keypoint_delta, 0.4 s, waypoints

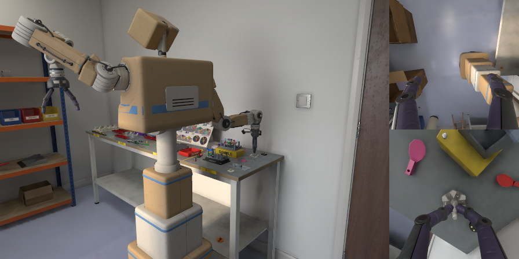R 389 453 1601, 0 100 0, 11 0 99, 2, tips 0 -9 146, 0 10 147. L -622 121 1166, 0 100 0, 70 0 71, 126, tips 0 75 146, 0 -74 147. Base. Camera 501, 0 19 98, 100 1 0

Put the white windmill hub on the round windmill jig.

R455424487569489550568481541t500513494i500481491 L500500500499500499499500499 B500500500
